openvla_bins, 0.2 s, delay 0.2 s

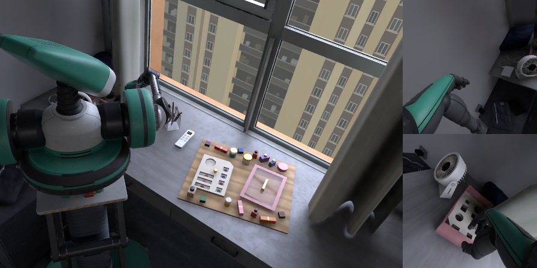R -367 -181 1821, -12 73 67, -89 -37 25, 18, tips 15 24 124, 15 71 126, 6 43 74, -10 41 66, -21 39 59. L -808 -239 1272, -12 73 67, 46 64 -61, 96, tips 15 12 123, 21 -106 124, 4 -106 125, -13 -107 122, -28 -104 102. Base. Camera 2046, 13 -73 -67

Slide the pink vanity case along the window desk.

128 131 130 128 127 129 48 128 128 128 128 128 128 128 128 128 128 128 128 128 128 128 128 128 128 128 128 128 255 128 128 128 128 128 128 128 128 128 128 128 128 128 128 128 128 128 128
